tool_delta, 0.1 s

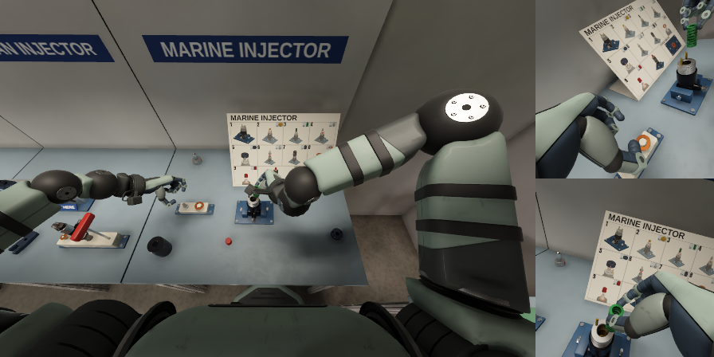R -32 481 308, -57 81 12, 21 0 98, 8, tips 13 25 105, 13 52 105, 6 38 52, -8 36 47. L -283 522 296, 39 90 -18, -40 -1 -92, 21, tips 14 -16 91, 14 -63 92, 6 -37 62, -8 -34 55. Base. Head 0 54. Camera 677, 0 82 58, 100 0 0

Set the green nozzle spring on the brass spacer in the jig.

R509503516497501505492t502512497i502489496m500500500r500500500 L501500500500500500501t500500500i500500500m500500500r500500500 B500500500
